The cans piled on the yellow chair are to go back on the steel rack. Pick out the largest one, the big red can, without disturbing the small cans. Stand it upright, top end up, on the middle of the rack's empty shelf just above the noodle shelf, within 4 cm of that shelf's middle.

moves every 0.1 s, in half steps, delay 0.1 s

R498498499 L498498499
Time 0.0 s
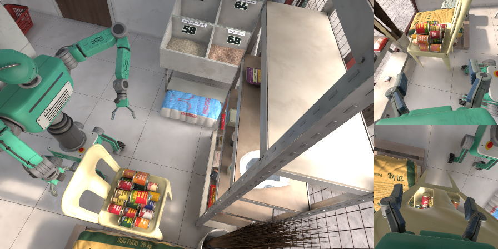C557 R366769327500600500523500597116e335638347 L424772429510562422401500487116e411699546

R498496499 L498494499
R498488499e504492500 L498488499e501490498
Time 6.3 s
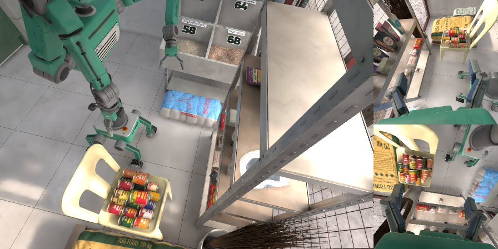C557 R440703378499600500525500597116e410572398 L500707479509562422401500489116e488634596

B509502500
B516502500
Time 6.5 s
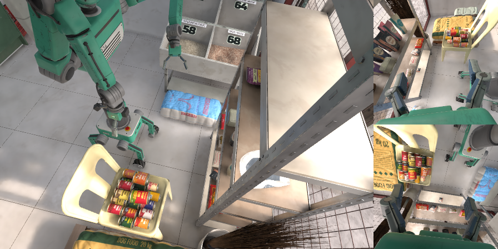C557 R442703378499600500525500597116e411572398 L502707479509562422401500489116e490634596

B530504499
B543506499
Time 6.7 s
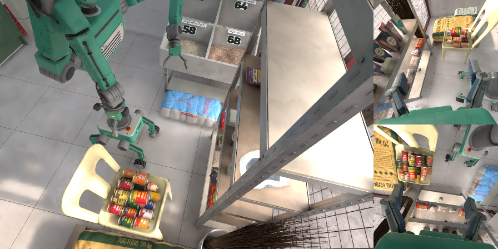C557 R444703377501600500525500597116e417572397 L504705478509562422401501489116e496634595

B553507499
B561508499
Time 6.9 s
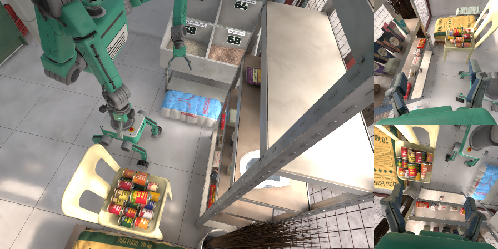C557 R452703376500600500525500597116e422572397 L512706477509562422401500489116e501634594

B564509498
B563508498
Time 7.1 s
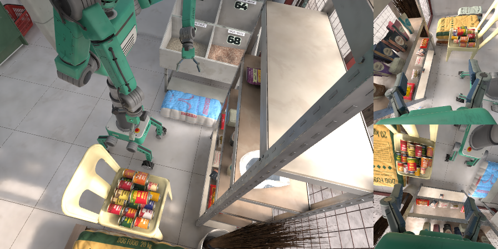C557 R465703374500600500525500597116e434572395 L525706475509562422401500489116e513634593

B558507498
B550506499
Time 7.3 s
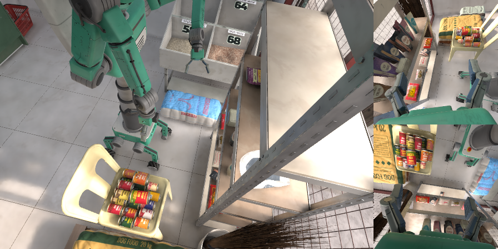C557 R478703373500600500525500597116e447572394 L538706474508562422401500489116e526634591

B539505499
B526503499
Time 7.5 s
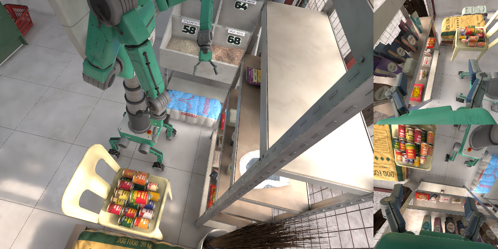C557 R489703372499600500525500597116e457572393 L549707472508562422401500490116e537634590

R492496499
hold
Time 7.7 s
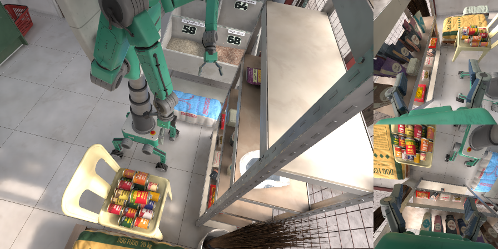C557 R495703371499600500526500597116e463572392 L555707472508562422401500490116e544634589

hold
hold
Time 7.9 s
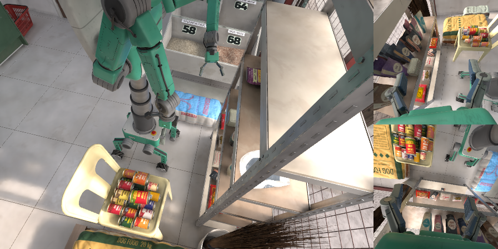C557 R495703371499600500526500597116e464572391 L556706471508562422401500490116e544634589

hold
hold
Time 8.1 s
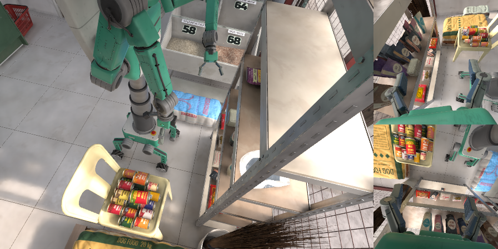C557 R494703371500600500526500597116e463572391 L555706471508562422401500490116e544634589

hold
hold
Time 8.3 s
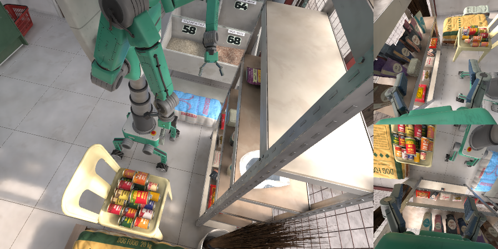C557 R495703370500600500526500597116e464572392 L555706471508562422401500490116e544634589

hold
hold
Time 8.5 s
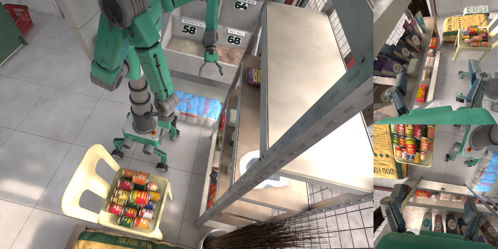C557 R494703371500600500526500597116e464572392 L555706471508562422401500490116e544634589

R495510492500510500478
R490524481500522500500
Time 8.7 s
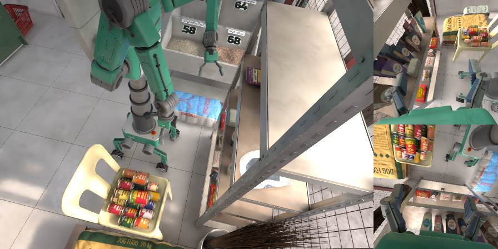C557 R494703371500600500526500597116e464572392 L555706471508562422401500490116e544634589

R486536474500532500500
R486542469500538500500
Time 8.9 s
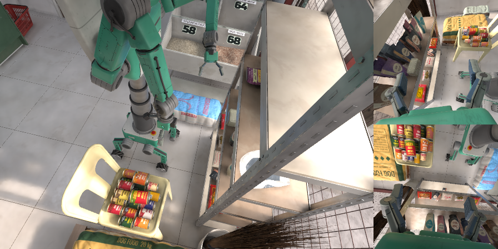C557 R493706368500600500535500594116e468575388 L555706471508562422401500490116e544634589

R484544468500538500500
R482544470500538500500
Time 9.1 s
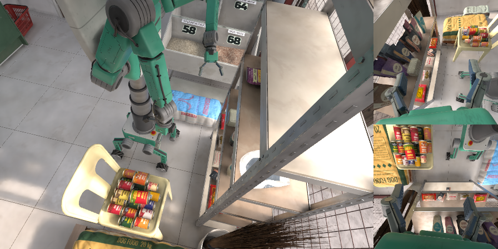C557 R492711365499600500548500588097e471578383 L555706471508562422401500490116e544634589

R482542470500540500500
R482542470500540500500
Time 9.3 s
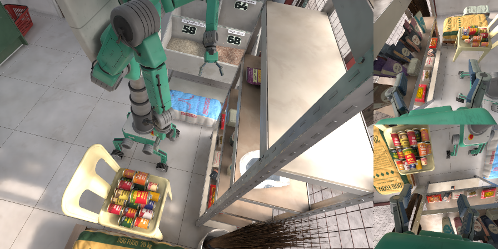C557 R491715363499600501557500583094e472580380 L555706471508562422401500490116e544634589

R483544470500540500500
R481544471500538500500
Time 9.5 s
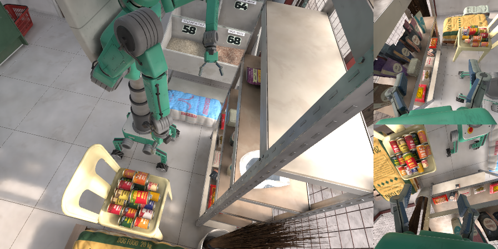C557 R489719360499600501568500573094e475583375 L555706471508562422401500490116e544634589

R480542473500538500500
R480542473500540500500
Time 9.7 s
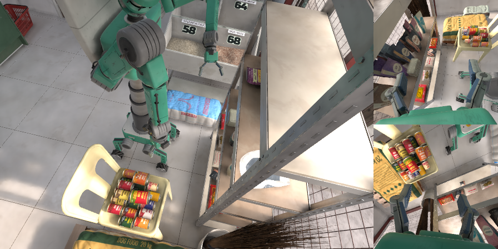C557 R488724357499600501578500563094e476587369 L555706471508562422401500490116e544634589

R480542473500540500500
R480542473500540500500
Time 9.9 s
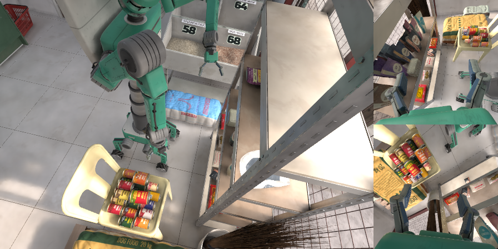C557 R486729354499600502586500552094e477591363 L555706471508562422401500490116e544634589

R480542473500538500500
R480542473500538500500
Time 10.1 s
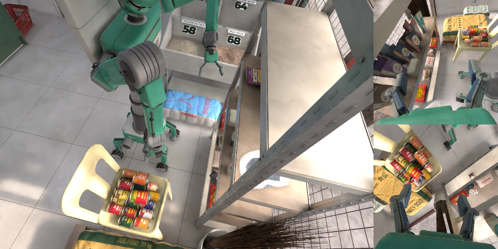C557 R484734351499600502592500539094e477595357 L555706471508562422401500490116e544634589

R479542475500540500500
R479542477500540500500
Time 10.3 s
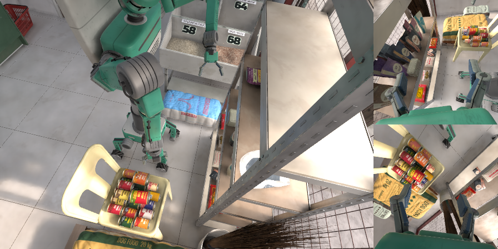C557 R482738348500600502597500526094e476600351 L555706471508562422401500490116e544634589

R479542477500540500500
R481542478501538498500
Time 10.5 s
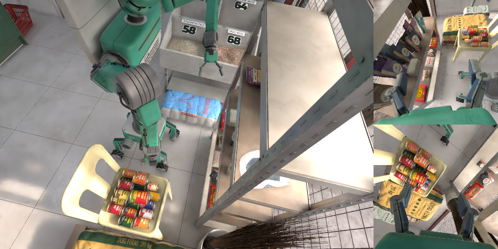C557 R479744345500600503600500508094e474607343 L555706471508562422401500490116e544634589

R481542478499538497500
R480540480499540497500
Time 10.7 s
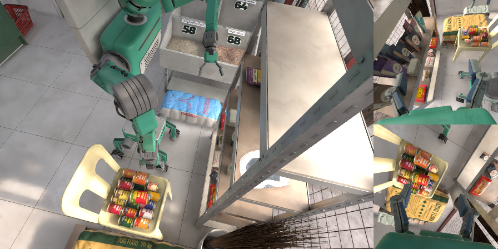C557 R478748343500600503600500497094e472609340 L555706471508562422401500490116e544634589

R480538480499540497500
R480538480499538497500
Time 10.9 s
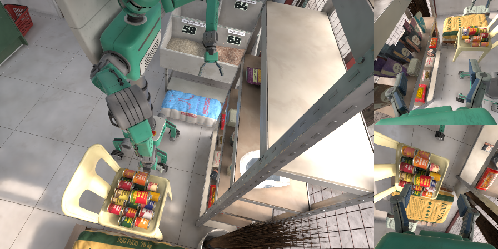C557 R476752341501600502599499483094e469614335 L555706471508562422401500490116e544634589

R479540481499538497500
R479540481499540497500
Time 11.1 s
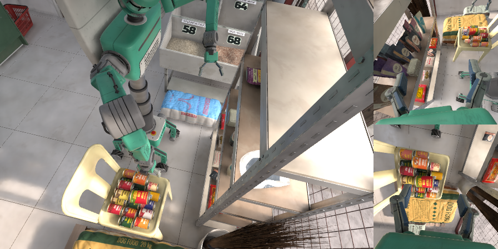C557 R474757338502600502595498470094e464618330 L555706471508562422401500490116e544634589

R481540482499540497500
R481540482499538497500
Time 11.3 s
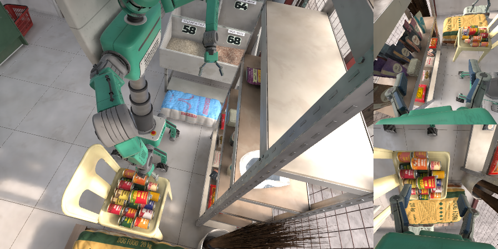C557 R472761336503600501590498456094e459624326 L555706471508562422401500490116e544634589

R480540484497538497500
R480538484497540497500
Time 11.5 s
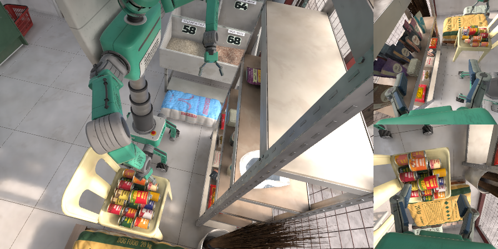C557 R470766334504600501583497444094e455629323 L555706471508562422401500490116e544634589

R480538484497540497500
R482540485497538497500
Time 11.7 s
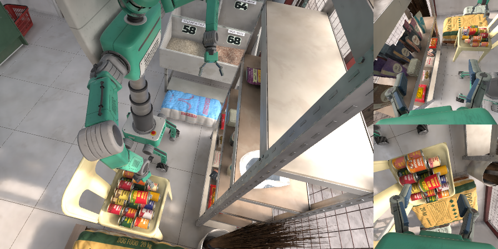C557 R468772332505600499572495430094e446637318 L555706471508562422401500490116e544634589

R482542485497538497500
R482542485497540497500
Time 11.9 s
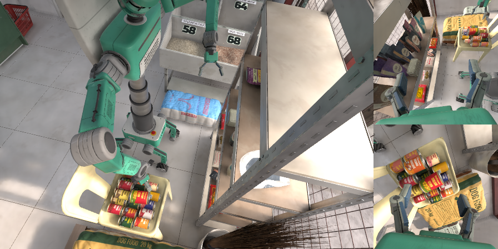C557 R466776330506600497561494421094e440643316 L555706471508562422401500490116e544634589

R483540487497540497500e436560489
R483540489496538499500
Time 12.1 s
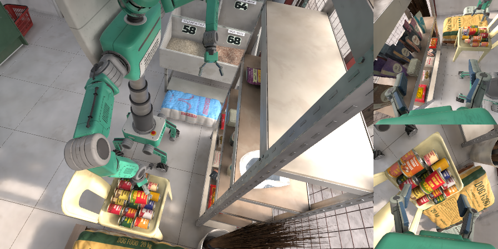C557 R465780329506600496552493415094e437646316 L555706471508562422401500490116e544634589

R485542490496538499500
R486540491496538499500
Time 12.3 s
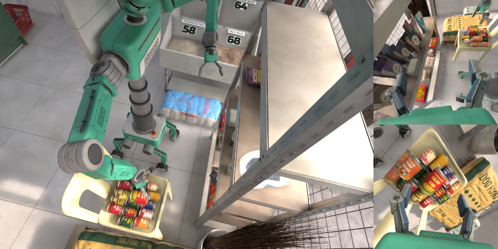C557 R463786327506600493537492407094e429656315 L555706471508562422401500490116e544634589

R488536491496534499500
R491532495496530499500
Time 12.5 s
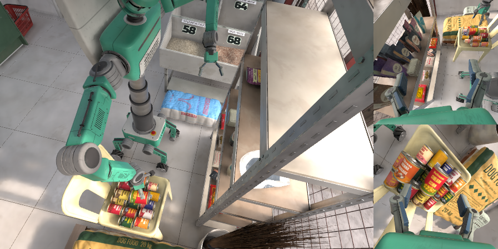C557 R462789326505600492527491404094e428658315 L555706471508562422401500490116e544634589

R494528500496526499500
R497522501499522497500
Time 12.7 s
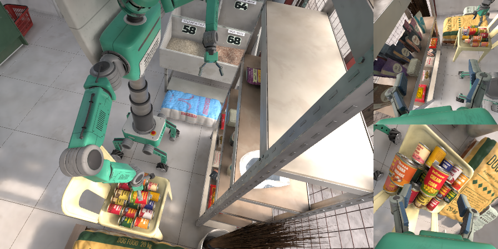C557 R461793325504599490516490402094e429661315 L555706471508562422401500490116e544634589

R499512502499512497500
R499502502
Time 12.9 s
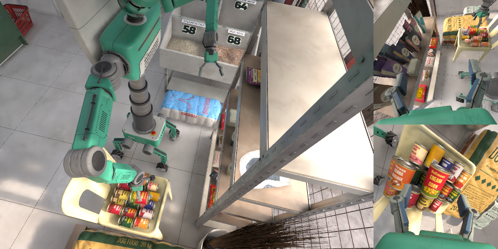C557 R461797325504599489507489401094e431664315 L555706471508562422401500490116e544634589

hold
R499496502500500500500
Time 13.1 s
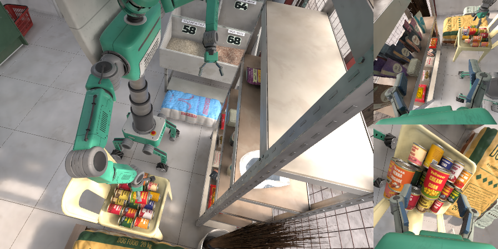C557 R461797325504599489506489401094e431664315 L555706471508562422401500490116e544634589

hold
hold
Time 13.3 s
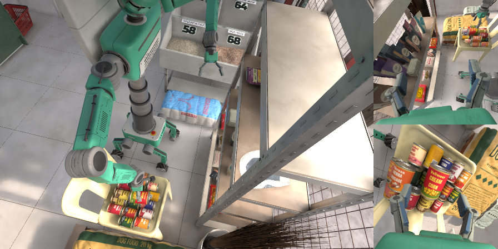C557 R461797325504599489506489401094e431664315 L555706471508562422401500490116e544634589

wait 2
R499494502
R499492504
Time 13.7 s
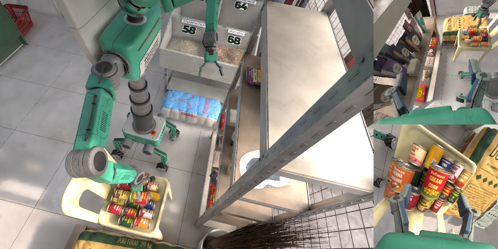C557 R461797325504599489506489401094e432664315 L555706471508562422401500490116e544634589

hold
hold
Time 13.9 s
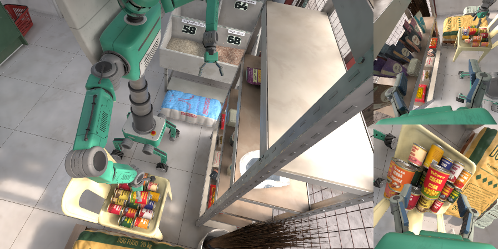C557 R461796325504599489506489401094e431664315 L555706471508562422401500490116e544634589

R497496501
hold
R498510499499504504500
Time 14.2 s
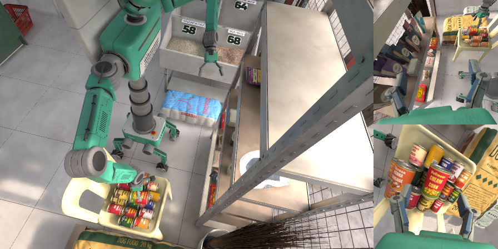C557 R461796325504599489506489401094e431664315 L555706471508562422401500490116e544634589

R500542494495514507500
R503568493494520511500
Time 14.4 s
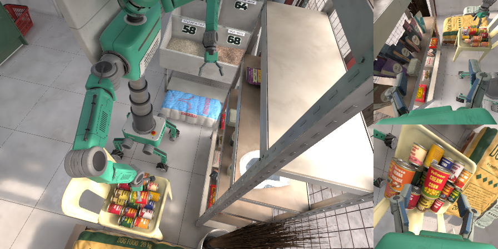C557 R461797325503599489505488401094e432664315 L555706471508562422401500490116e544634589

R498578493496522511500
R497570492496520509500
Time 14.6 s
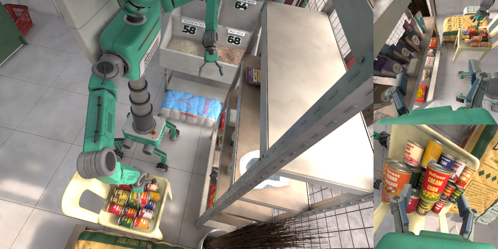C557 R461807324497599486497486401094e445673318 L555706471508562422401500490116e544634589

R495562492496514505500
R496552494
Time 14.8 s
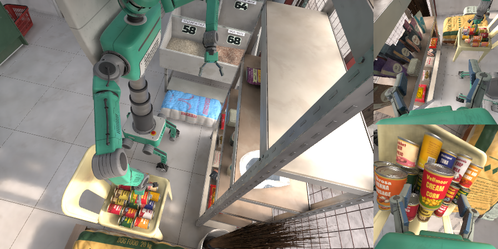C557 R460813323494599486492485401094e449676319 L555706471508562422401500490116e544634589

R495542496
R497534497500500500500
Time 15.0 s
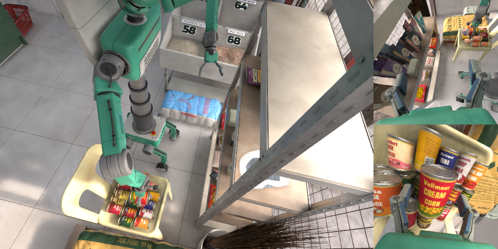C557 R460819322493599485489484402094e452682321 L555706471508562422401500490116e544634589

R497526497
R498516499
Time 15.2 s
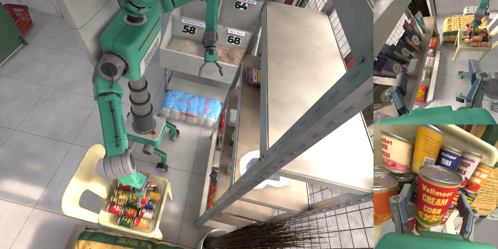C557 R460823322492599485489484402094e454685323 L555706471508562422401500490116e544634589

R497504501
hold
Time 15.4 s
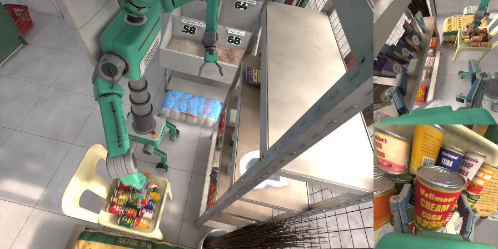C557 R460825321492599485489484402094e454687324 L555706471508562422401500490116e544634589

hold
R497496501500500500460
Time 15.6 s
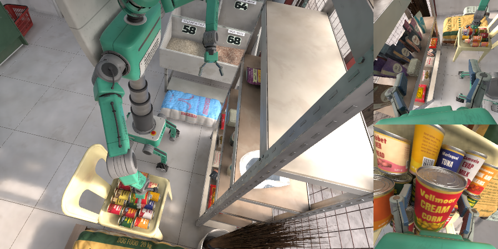C557 R460825321492599485489484402094e454688324 L555706471508562422401500490116e544634589

R497496501500500500460
R499496502500500500460
hold
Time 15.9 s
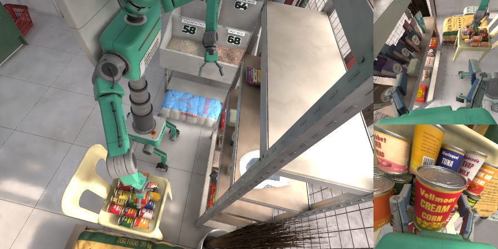C557 R460825321492599485489485402094e454688324 L555706471508562422401500490116e544634589

R499496502498500499460
R498496499498500499490
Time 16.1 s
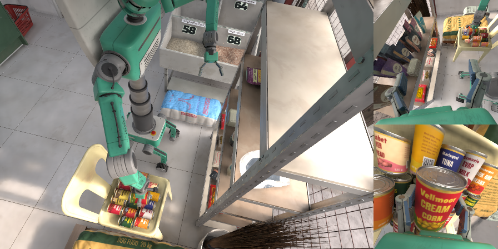C557 R460825321492599485489485402074e455688324 L555706471508562422401500490116e544634589

R498496499500500500490
R498496499500500500490
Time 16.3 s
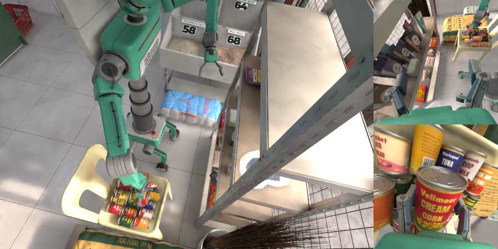C557 R460825321492599485489484402074e454688324 L555706471508562422401500490116e544634589

hold
hold
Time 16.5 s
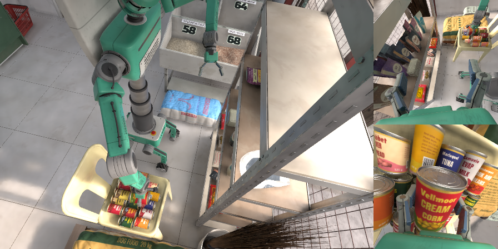C557 R460825321492599485489484402074e454688324 L555706471508562422401500490116e544634589

R499498502
hold
hold
